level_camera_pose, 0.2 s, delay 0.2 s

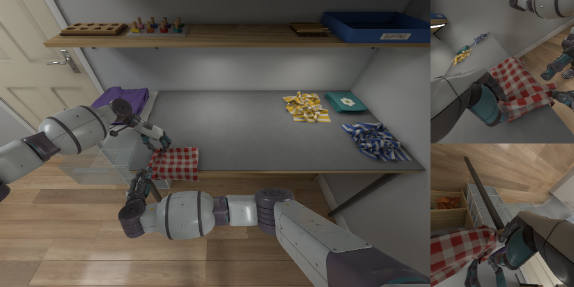R -310 662 404, 9 -1 100, -74 67 7, 29, tips 21 33 153, 30 82 155, 6 82 155. L -285 661 544, 0 100 -2, -100 0 -1, 29, tips 21 -33 153, 29 -82 155, 6 -83 154. Base. Head 0 49. Camera 1494, 0 75 66, 100 0 0
R423666351509499600426567507029t500500500i500500500m500500500 L429665386500600498400500499029t500500500i500500500m500500500 B500500500 E500500

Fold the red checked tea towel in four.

R422666349 L427665386498600498400498499029m500499501 E499500
